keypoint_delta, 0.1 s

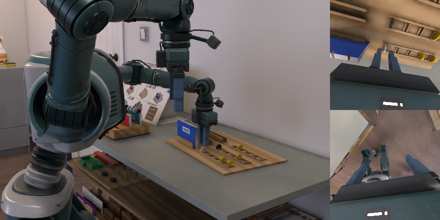R 25 207 966, 0 100 0, 6 0 -100, 110. L 144 491 1546, -1 100 1, 47 1 -88, 20. Base. Camera 546, 0 23 97, 100 0 0

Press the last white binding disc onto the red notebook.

R500500500 L500508501 B500500500
